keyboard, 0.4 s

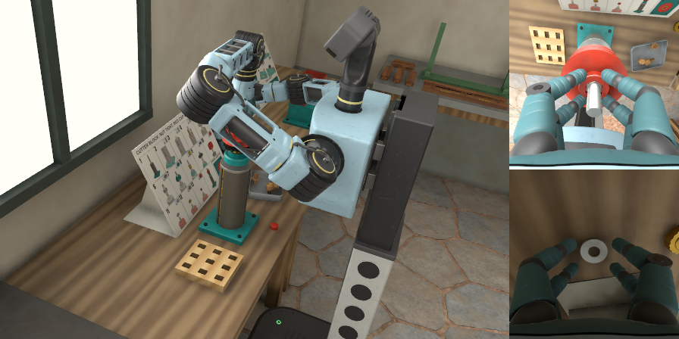R -53 927 1565, 0 100 0, 86 0 -52, 42, tips 19 -29 131, 19 30 131, -19 29 131, -19 -30 131. L 22 583 1166, 0 100 0, 30 0 96, 16, tips 19 16 129, 19 -16 130, -19 -16 130, -19 16 130. Base. Camera 954, 6 53 85, 99 -11 0

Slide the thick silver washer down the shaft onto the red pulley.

R> f5 x27 thumb 0 7 -1 index 0 -9 -2 middle 0 -9 -2 ring 0 9 -2 L> x15 index 0 0 -1 ring 0 0 -1
